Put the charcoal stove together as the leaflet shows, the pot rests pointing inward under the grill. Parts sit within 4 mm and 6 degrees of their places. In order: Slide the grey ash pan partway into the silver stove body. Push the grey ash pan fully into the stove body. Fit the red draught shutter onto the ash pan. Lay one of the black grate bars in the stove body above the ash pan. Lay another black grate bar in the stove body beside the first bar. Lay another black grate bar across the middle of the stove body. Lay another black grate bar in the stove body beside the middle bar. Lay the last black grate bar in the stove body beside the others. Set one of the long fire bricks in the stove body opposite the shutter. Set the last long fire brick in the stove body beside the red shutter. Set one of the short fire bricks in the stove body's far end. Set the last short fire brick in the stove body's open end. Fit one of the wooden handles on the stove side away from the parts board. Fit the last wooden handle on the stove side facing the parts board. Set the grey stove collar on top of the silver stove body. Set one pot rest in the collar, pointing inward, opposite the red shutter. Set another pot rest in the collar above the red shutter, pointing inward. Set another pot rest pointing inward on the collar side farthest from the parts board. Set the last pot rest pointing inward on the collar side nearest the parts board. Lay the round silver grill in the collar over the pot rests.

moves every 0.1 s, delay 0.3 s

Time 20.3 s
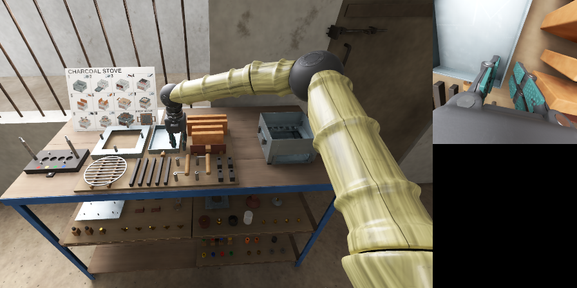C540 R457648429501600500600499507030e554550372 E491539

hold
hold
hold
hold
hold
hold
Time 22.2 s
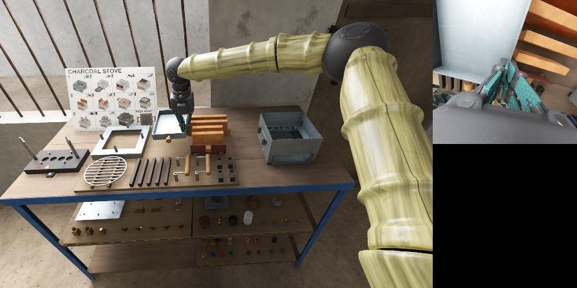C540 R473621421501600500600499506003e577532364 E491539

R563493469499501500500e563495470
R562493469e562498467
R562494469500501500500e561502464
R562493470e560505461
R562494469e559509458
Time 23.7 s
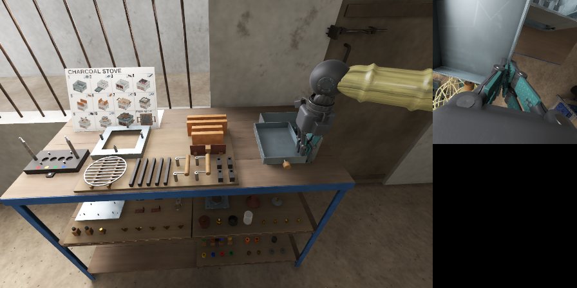C540 R571610373500600501600500502003e668553295 E491539

R519537491
R512551495
R508555497
R505550497
R502539498
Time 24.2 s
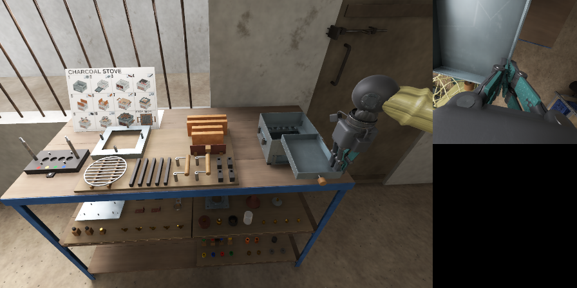C540 R589621364501600500600499501003e676572281 E491539

R500526499
R500515500
R500506500
hold
hold
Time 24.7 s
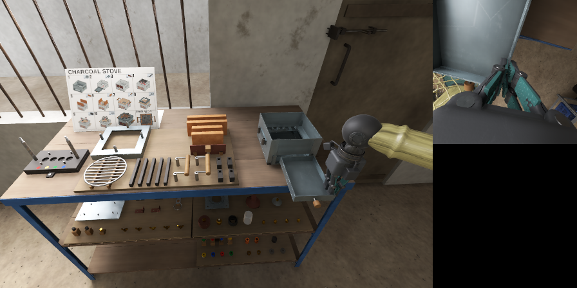C540 R591642363502600499600498502003e676576279 E491539

R499499500501501501500
hold
R498500500
R497500501500500502500
R495501502
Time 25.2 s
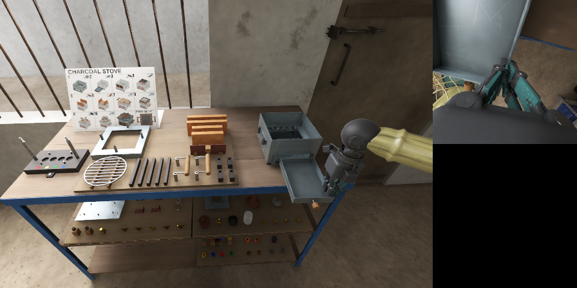C540 R592643363501600500600499501003e676577279 E491539

R495501503500500502500
R495501504501500502500
R496500505501500502500
R497500504
R497499505
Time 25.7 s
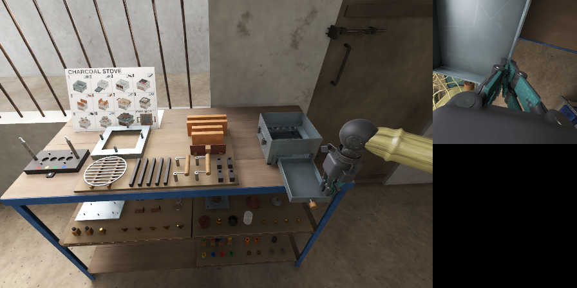C540 R590644364498600500600502501003e676575280 E491539

R497499505
R497499505
R498499505
R500498506500499501500
R501498506
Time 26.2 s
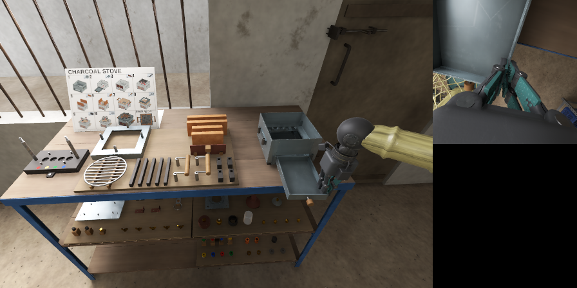C540 R588645367498600500600502501003e675572283 E491539

R502499505501498500500
R502499505
R501499504
hold
hold
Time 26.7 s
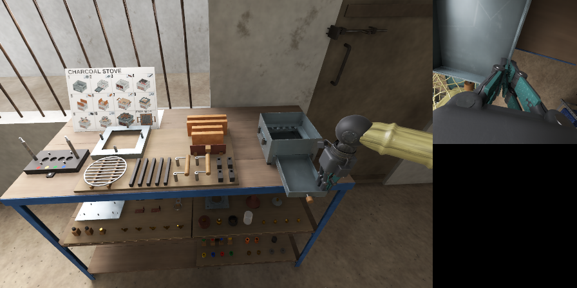C540 R589645370497600500600503503003e674571285 E491539

hold
R500498508500498500500
R500499516
R500499524499498500500
R500499529500498500500
R499499532
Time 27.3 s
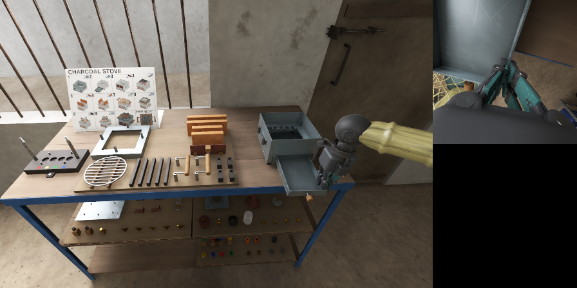C540 R590645373498600500600502504003e673568289 E491539

R497500531e487485524
R497500531e486489525
R497500529e487489522
R498500523e489492518
R498500514e493496511
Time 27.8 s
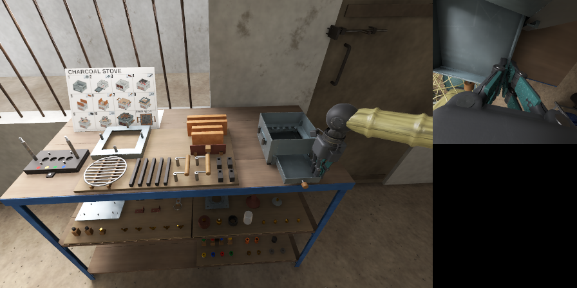C540 R589645389498600498600502506003e666559302 E491539

R499499506500499501500e497500505
R499499502
hold
hold
R498500500500500500510
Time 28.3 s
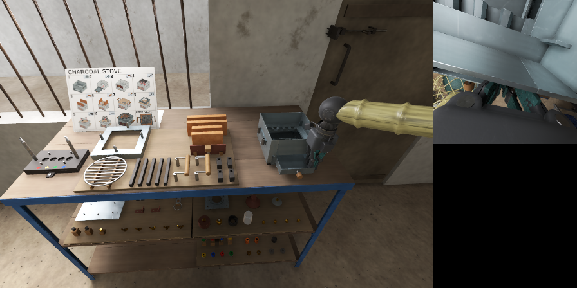C540 R589645398498600498600502506003e662556308 E491539

R499500500500499500507
hold
hold
R499498499
R499492499
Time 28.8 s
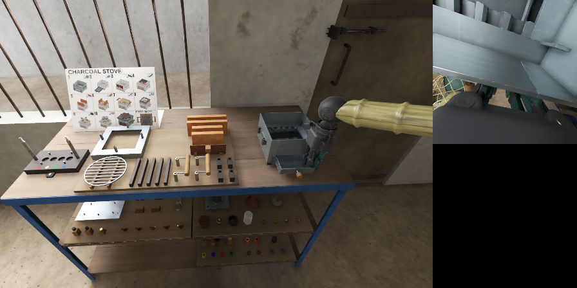C540 R589646398498600498600502507013e662556308 E491539

R499486499
R498480496
R496478491
R490485480500501499500
R485494470
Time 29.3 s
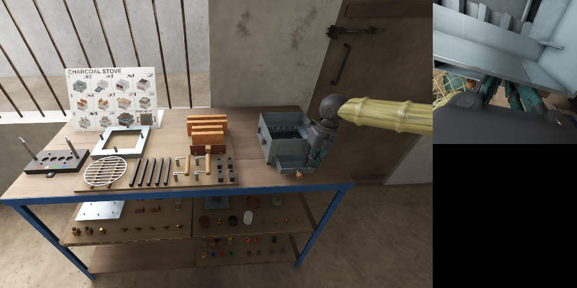C540 R589642398498600498600502507013e663555306 E491539

R482499463
R482500462e509511486
R483503464500500499500
R486507470
R491514482
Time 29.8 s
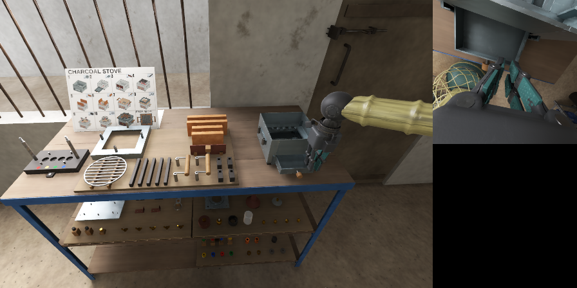C540 R582636384499600499600501506013e667557300 E491539

R495521493
R498519505
R498511514
R498503519
R498500521
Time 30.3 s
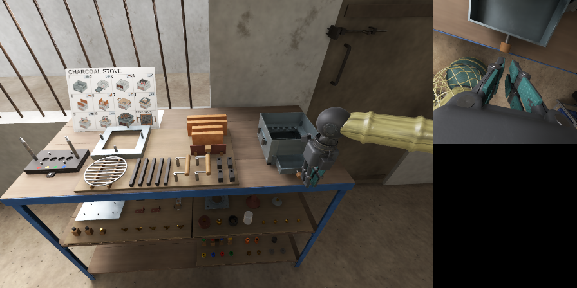C540 R577644373500600499600500506013e667559300 E491539

R498499522
R498500522501500499500e490494516
R498500522
R498500521
R498499517
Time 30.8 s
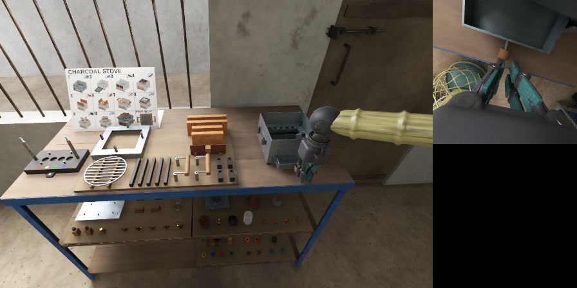C540 R576645384500600499600500506013e662555308 E491539

R499499512
R500500506
R499500502
hold
hold
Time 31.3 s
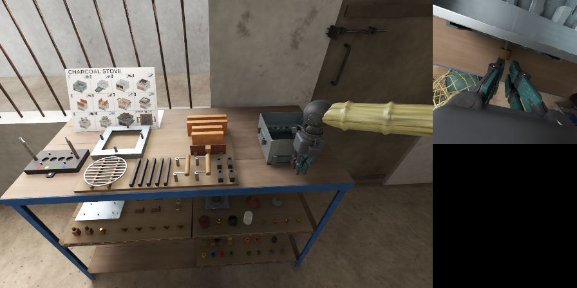C540 R576645393500600499600500506013e658552313 E491539

R500493496
R500485493
R497476490
R492470490e502496494
R483467496
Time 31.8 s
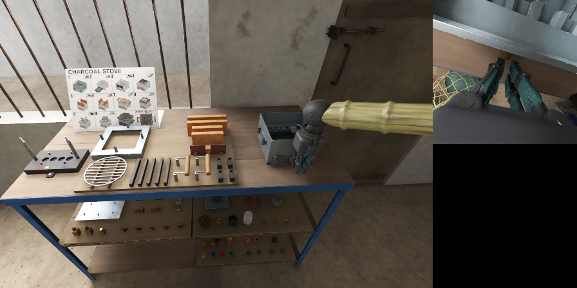C540 R576645393500600499600500506013e659552313 E491539

R474465502
R464460508
R456457511e472469525
R449463513e466470530
R443475514501500500500e460472534
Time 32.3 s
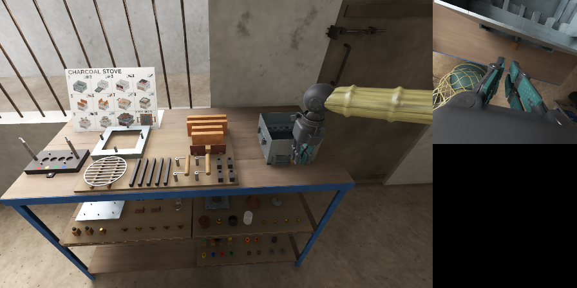C540 R567627390500600500600500506013e655543314 E491539

R439489516e454476538
R436499517e450481540
R436507517e448487540
R436509517501500501500e447491538
R436510517e446494535
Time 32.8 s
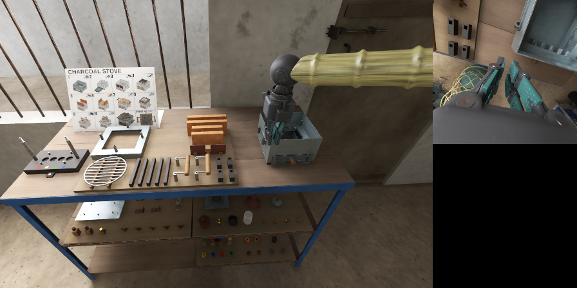C540 R539613398501600500600499506013e632529333 E491539

R436509517e445497533
R440509516e447500529
R446511514502500501500e452503525
R460517511e464507519
R475521507e475509514
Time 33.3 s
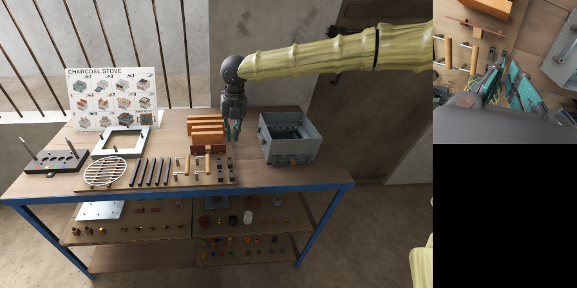C540 R508617407501600501600499506013e608526349 E491539

R488520504e488508508
R496514502e496507505
R500507500
hold
hold
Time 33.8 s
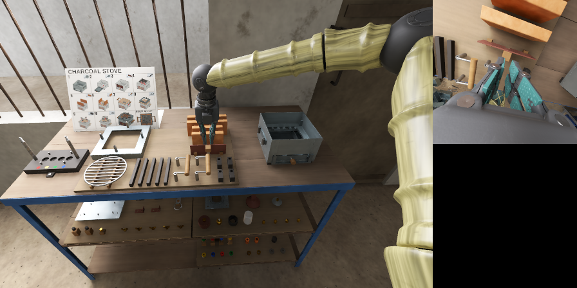C540 R489626412501600502600499506013e590529359 E491539

hold
R500507501500500500521
R500514501
R500521501
R500524500e497512506
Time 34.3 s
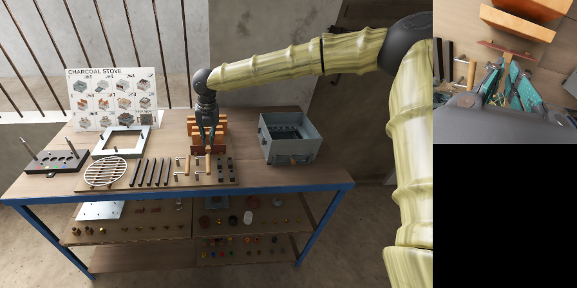C540 R489628412500600503600499506013e590530359 E491539

R500521499e498512505
R501513500e499508503
R500506500
hold
hold
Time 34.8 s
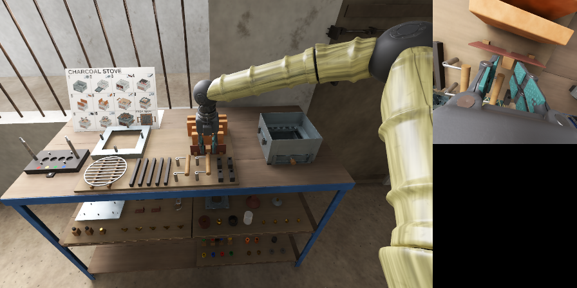C540 R489638412501600502600499506034e589534361 E491539

hold
R500499500500500500466
hold
hold
hold
hold
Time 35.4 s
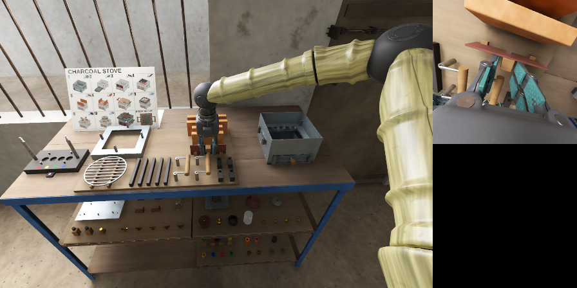C540 R489639412501600503600499506023e589535362 E491539

hold
R500493499
R500484499
R500474499e503489495
R500467499500500499500e505487493
R503466499e506486492
R510468497e512486489
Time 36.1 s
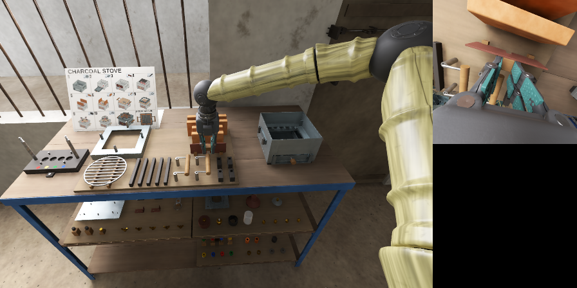C540 R489635412500600502600499506021e590532360 E491539

R525468494e526487483
R541469490e539488477
R551468488499500500500e547491473
R555469487e550494470
R558473486e551497467
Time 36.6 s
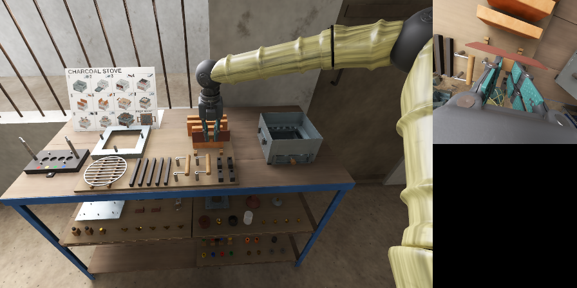C540 R497617410501600503600499506021e601525352 E491539

R560478486e550501465
R562483485499500500500e550507464
R563488485498500499500e550512463
R564493485e547516463
R563499486e546520462
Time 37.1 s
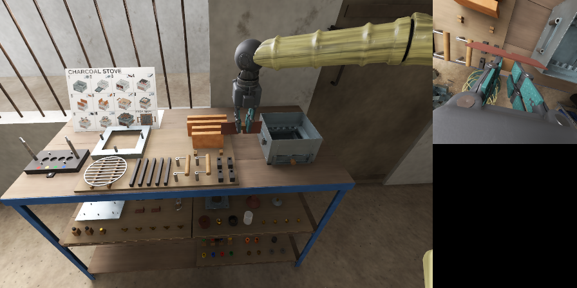C540 R527603403500600502600500506021e628525334 E491539

R561509485e543525463
R558519486499500499500e539530466
R547532490
R535541495
R520539503
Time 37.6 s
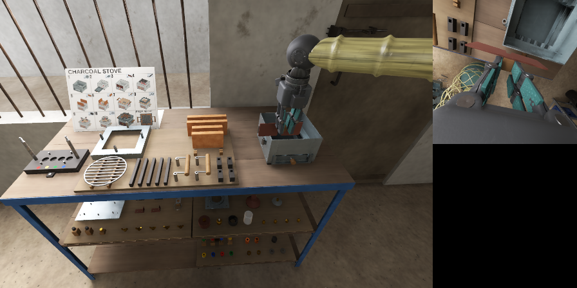C540 R560603395500600500600500506021e652537314 E491539

R508531510
R502520511
R499511509500500500500
R499504504
hold
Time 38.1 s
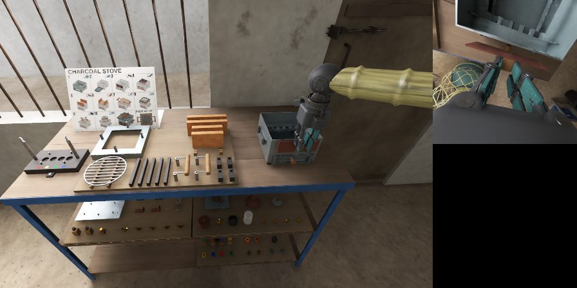C540 R573620395501600499600499506021e657544311 E491539

hold
hold
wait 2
R499499500
hold
hold
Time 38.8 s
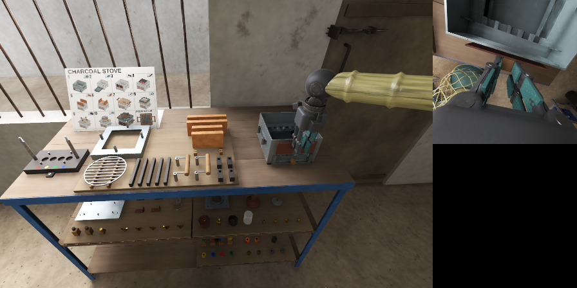C540 R573624397501600499600499506021e656544313 E491539

R499499500e501504501
R500501502
R500502504
R499503504
R499503503
R500504501
R500505500
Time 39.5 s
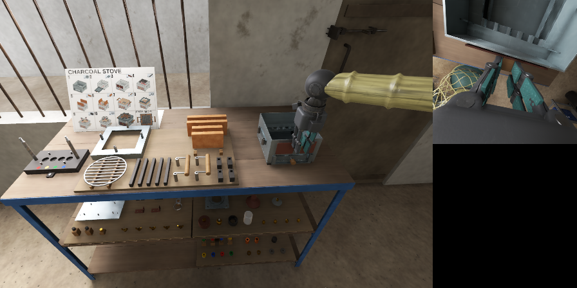C540 R573625398501600499600499506021e655545314 E491539

R499505500
R499505500
R499505500
R500505500
R500505500
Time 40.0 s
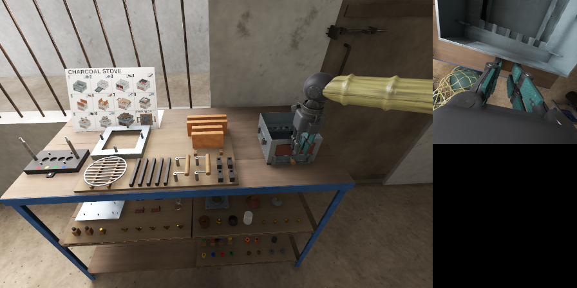C540 R573627399501600499600499506021e655546315 E491539

R499505499
R499505499
R499505499
R500505500
R500505500
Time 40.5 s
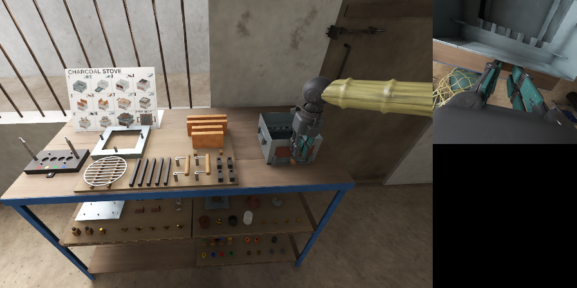C540 R573630399501600499600499506021e655547316 E491539

R500505499
R499505499
R499505500
R499505500
R499505499
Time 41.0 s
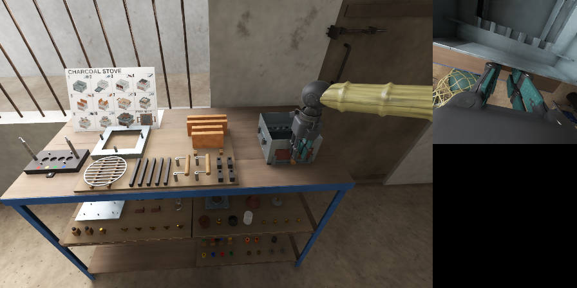C540 R573633399501600499600499506021e655547316 E491539

R499505499
R500503500
R500501500
hold
hold
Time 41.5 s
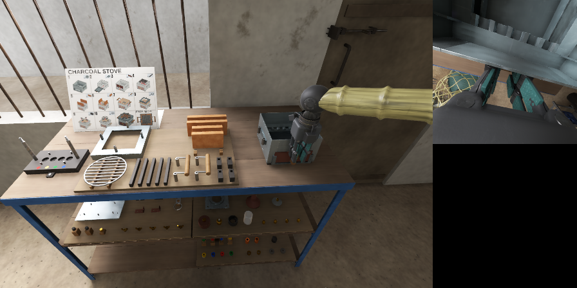C540 R573637399501600499600499506021e655548317 E491539

R499500499500500500513
hold
hold
hold
R500496499
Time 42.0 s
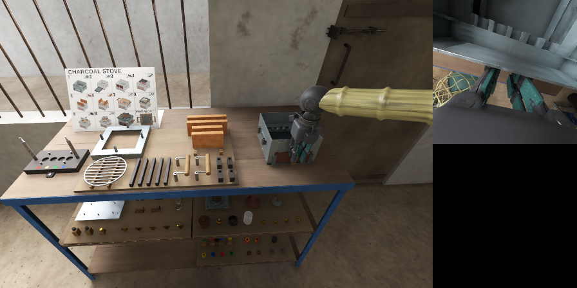C540 R573637399500600499600500506029e655548316 E491539

R500489496e504502495
R498481492
R494474489
R484475489
R472484492
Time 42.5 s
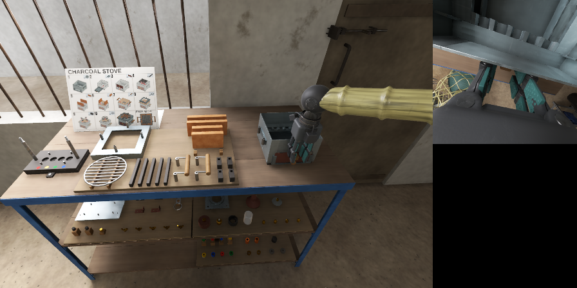C540 R574634397500600499600500506034e656548314 E491539

R459494497e479486523
R446500500e470485533
R438502500e462481538
R433502500e457480539
R432502499e454482538
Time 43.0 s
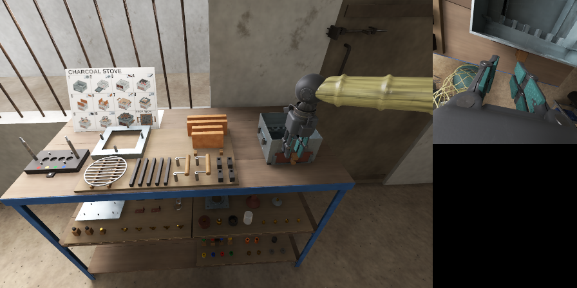C540 R560626394501600499600499506034e648541322 E491539

R432502499e451485537
R433502500e449487535
R432503500e447489533
R432502500e445491531
R432502500e444494529
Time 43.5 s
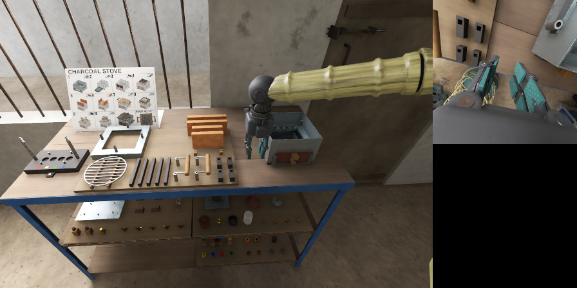C540 R528627394502600499600498506034e628533339 E491539

R432502500e443496526
R432503501e442498523
R433502501e441499520
R433502500e441501518
R436503500e443504515
